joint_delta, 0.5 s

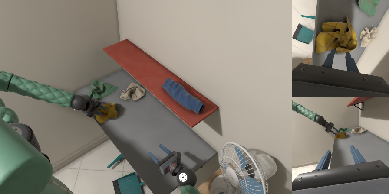R joints 39 36 -64 115 -73 32 -58, 585 120 161, -7 98 -17, 100 7 0, 60. L joints 86 102 -122 129 28 -36 -23, 507 580 76, 62 3 -79, 78 12 62, 35. Torso joints 752. Base. Camera 208 -330 1164, 39 57 -72, 82 -57 0

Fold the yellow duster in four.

L494476448490275532507500 B500500500
